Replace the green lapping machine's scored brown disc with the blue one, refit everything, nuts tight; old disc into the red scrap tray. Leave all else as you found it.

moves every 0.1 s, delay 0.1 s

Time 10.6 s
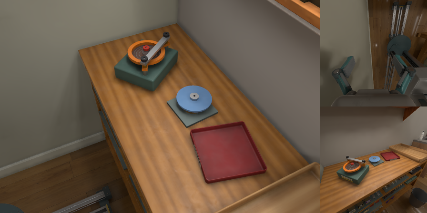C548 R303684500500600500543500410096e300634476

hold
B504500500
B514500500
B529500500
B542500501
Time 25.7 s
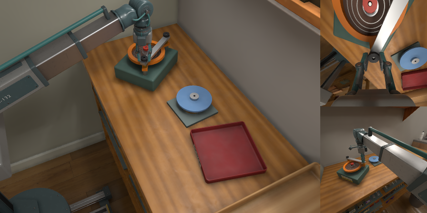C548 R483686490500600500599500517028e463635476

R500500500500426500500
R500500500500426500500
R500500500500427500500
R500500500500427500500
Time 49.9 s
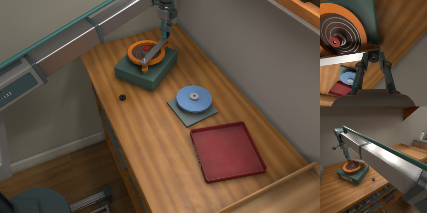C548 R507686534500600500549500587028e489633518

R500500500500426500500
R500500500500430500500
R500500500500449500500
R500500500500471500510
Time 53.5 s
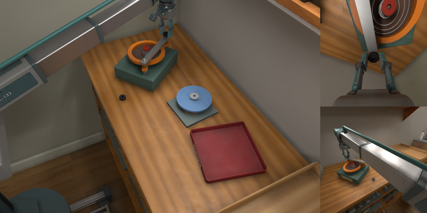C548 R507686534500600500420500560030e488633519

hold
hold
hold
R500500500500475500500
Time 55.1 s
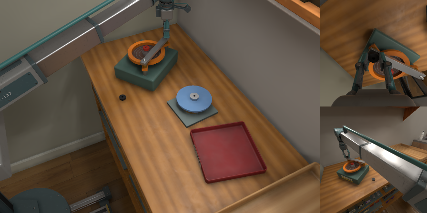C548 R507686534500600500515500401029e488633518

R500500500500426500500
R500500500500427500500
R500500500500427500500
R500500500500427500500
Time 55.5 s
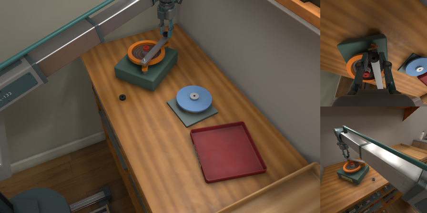C548 R507686534500600500592500461029e489633518

R500500500500426500500
R500500500500426500500
R500500500500426500500
R500500500500427500500
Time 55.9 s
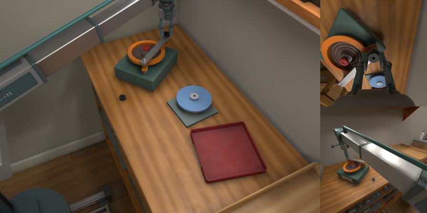C548 R507686534500600500593500538029e489633519

R500500500500427500500
R500499500500427500500
R500499500500426500500
R500498500500426500500
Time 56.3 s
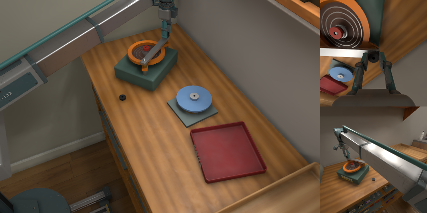C548 R507686534500600500529500596029e489633519

R500498500500431500500
R500498500500452500500
R500499500500475500500
hold
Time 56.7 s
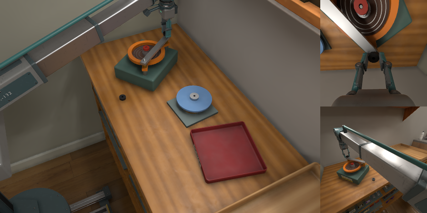C548 R507685534500600500455500589029e489632519

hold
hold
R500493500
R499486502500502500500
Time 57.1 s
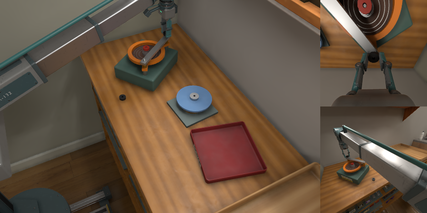C548 R507685534500600500453500589029e489632519

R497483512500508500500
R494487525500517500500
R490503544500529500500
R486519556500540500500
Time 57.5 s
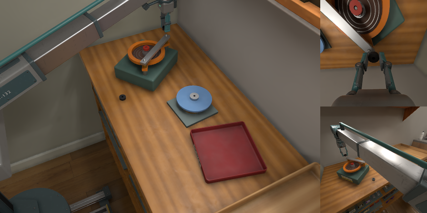C548 R506680540500600500465500594029e488628522

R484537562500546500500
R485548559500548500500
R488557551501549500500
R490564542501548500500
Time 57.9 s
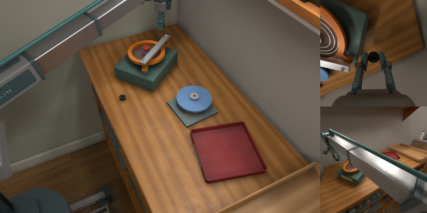C548 R501693561500600499520501598030e484637541

R493567530501545500500
R495565520500538500500
R497553510500526500500
R499538503
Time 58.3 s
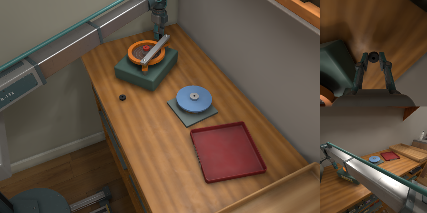C548 R499716571500600500566500575029e482658552

R500523500
R500512499500501500500
R500506500
hold
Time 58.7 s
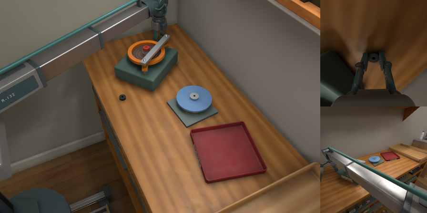C548 R499724572500600500571500570029e482667553

hold
hold
R500501500500500500512
hold
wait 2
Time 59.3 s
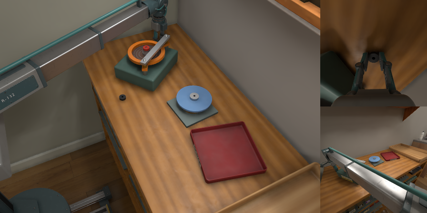C548 R499725572500600500571500570031e482668553

hold
hold
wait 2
R500490500
R500477499500501500503
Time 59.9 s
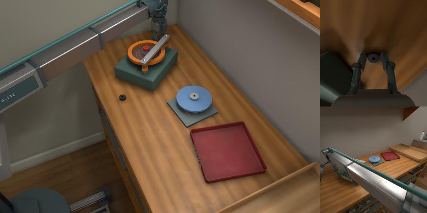C548 R499725572500600500571500570041e482668553

R500458495500504500500
R499443488500510500500
R499435476500519500500
R498435465500527500500
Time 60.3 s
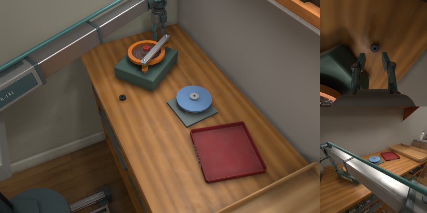C548 R498709569500600500576500565044e482657552

R498441454500532500500
R497447446500534500500
R497454439500536500500
R497459435500536500500
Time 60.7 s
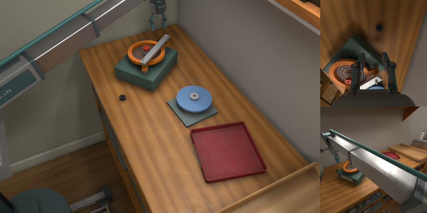C548 R498688553500600500595500531044e480637538

R497468431500536500500
R497475429499536500500
R497489430499535500500
R497501436499534500500
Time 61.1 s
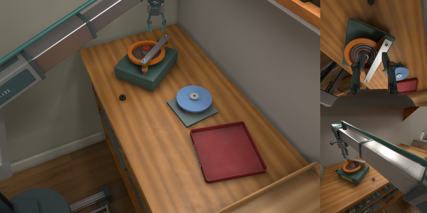C548 R496677528501600500599499487044e478626515

R498514454500529500500
R499519473500522500500
R500518489500512500500
R500513496
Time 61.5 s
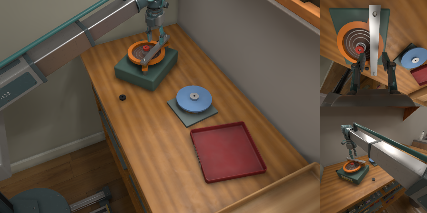C548 R495681513501600500589500455044e476629498

R500507499
hold
R500501500500500500500
R500500500
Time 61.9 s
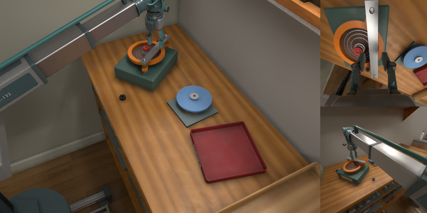C548 R495684512501600500588500453044e476632497

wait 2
R500509500
R500517500
R500518500
R500512500500501501460
R500505500500501500460
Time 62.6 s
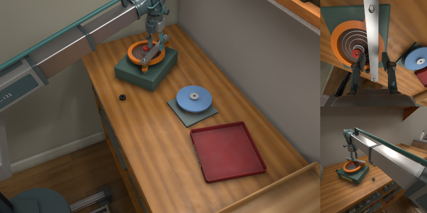C548 R495688512501600500588500453044e475636497

R500502500500500500460
R500501500500500500465
hold
hold
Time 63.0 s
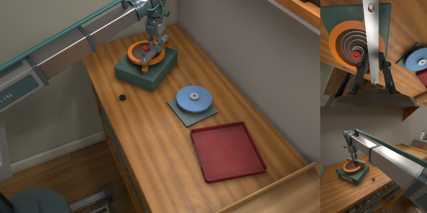C548 R495690512500600500588500452026e476637497

hold
hold
R500495500
R500488500
R500479500
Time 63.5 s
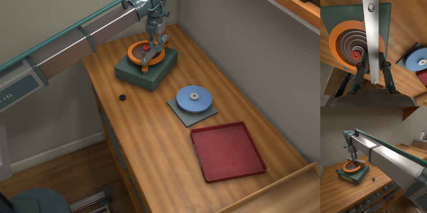C548 R495690512500600500588500452026e476637497

R501473499
R511475496500502500500
R524483491500505500500
R542501483500509500500
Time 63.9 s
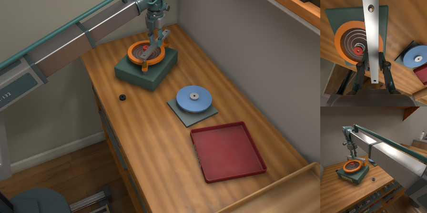C548 R496682512500600500588500452026e477630497

R554519478500512500500
R559536476500514500500
R556547477500515500500
R548557479500515499500
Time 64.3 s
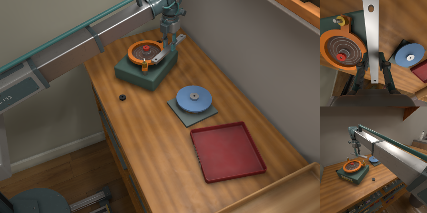C548 R513686505500600500580500441026e492633491

R540563483500515499500
R529565488500514499500
R519564492500512500500
R509552496500508500500
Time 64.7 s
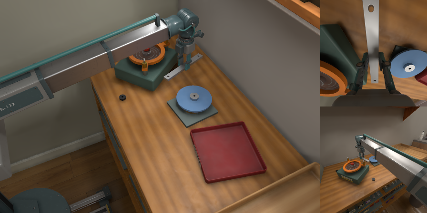C548 R528708498500600500568500427026e506653486

R503538498
R501522500
R500512500
R500505500
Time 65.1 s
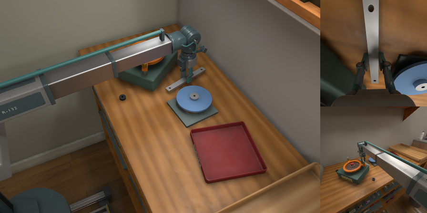C548 R531724497500600500563500422026e509667485

hold
hold
R500501500500500500513
hold
hold
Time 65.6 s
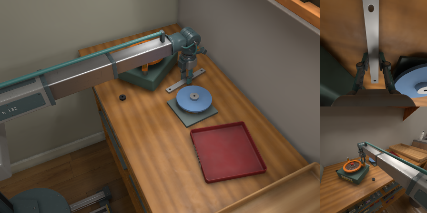C548 R531725497500600500563500422026e509668485

hold
hold
hold
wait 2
R500491500
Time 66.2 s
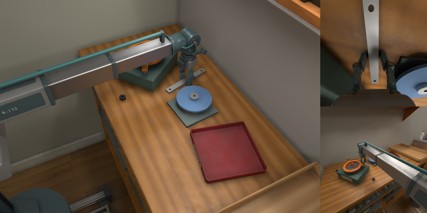C548 R531725497500600500563500422039e509668485

R498480500
R490467498
R480458497
R466451494
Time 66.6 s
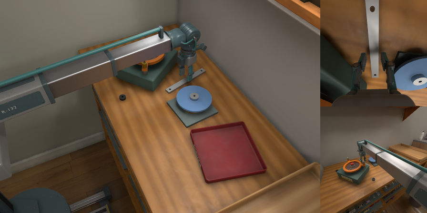C548 R528715497500600500563500422039e506659484

R457447493
R449446491
R446447491
R443450491
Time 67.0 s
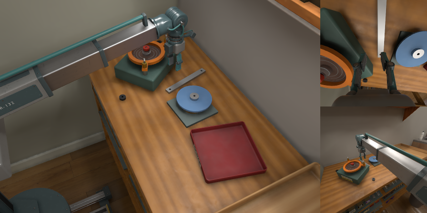C548 R514698495501600500563500422039e494647482

R442453491
R443460491
R447468491
R458485493
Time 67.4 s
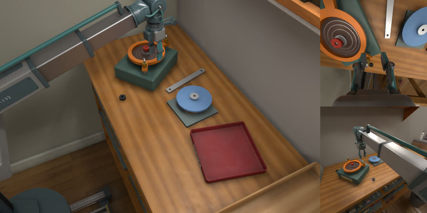C548 R491681491501600500563500422039e470630478

R471499495
R485508497
R494509499
hold
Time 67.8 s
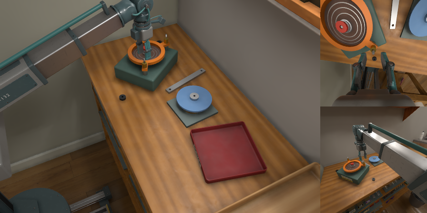C548 R483681490500600500563500422039e463630476

hold
hold
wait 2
R500517500
R500532500
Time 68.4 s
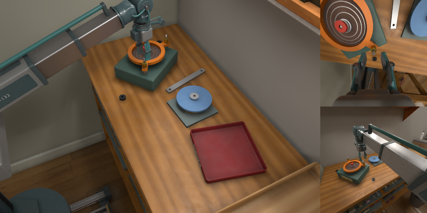C548 R483682490500600500563500422039e463631476

R500536500
R500528500499500500461
R500515500
R500508500500500500500
